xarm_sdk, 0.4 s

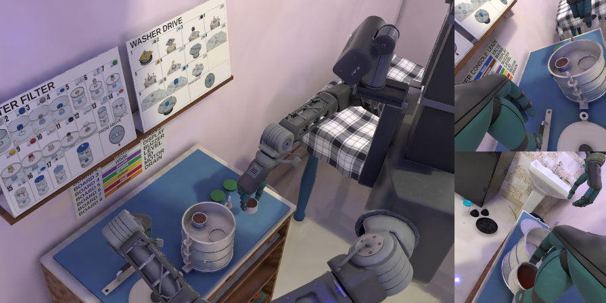R 400 -96 196, 1 2 -100, 39 92 2, 26, tips 15 18 125, 15 74 125, 6 44 63, -10 42 56. L 602 211 246, 0 0 -100, -29 96 0, 27, tips 15 -26 124, 21 -68 125, 4 -68 125, -13 -68 122. Base. Camera 156 933 1390, 23 -69 -68, -93 -37 7
right.set_servo_cartesian([400.5, -95.8, 195.9, 178.9, -0.1, 156.9])
right.set_gripper_position(229)
right.move_thumb(15.3, 18.1, 124.7)
right.move_index(15.0, 74.1, 125.4)
right.move_middle(6.4, 43.9, 63.1)
right.move_ring(-10.0, 42.1, 56.0)
left.set_servo_cartesian([601.7, 211.3, 245.6, -180.0, -0.1, -163.1])
left.set_gripper_position(237)
left.move_thumb(14.9, -26.1, 124.4)
left.move_index(20.7, -67.9, 125.0)
left.move_middle(3.6, -67.8, 125.3)
left.move_ring(-12.9, -67.8, 121.8)
base.move(0.0, 0.0, 0.0)

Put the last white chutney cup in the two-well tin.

right.set_servo_cartesian([446.7, -11.3, 202.6, 178.8, -0.2, 155.1])
right.set_gripper_position(99)
right.move_thumb(16.2, 30.1, 123.0)
right.move_index(16.2, 62.2, 123.4)
right.move_middle(6.3, 43.9, 63.0)
right.move_ring(-9.9, 41.3, 56.4)
left.set_servo_cartesian([602.0, 211.4, 245.7, -179.9, -0.1, -163.1])
left.set_gripper_position(232)
left.move_thumb(14.9, -26.3, 124.4)
left.move_index(20.7, -67.8, 125.0)
left.move_ring(-12.9, -68.0, 121.8)
base.move(0.0, -0.1, 0.0)
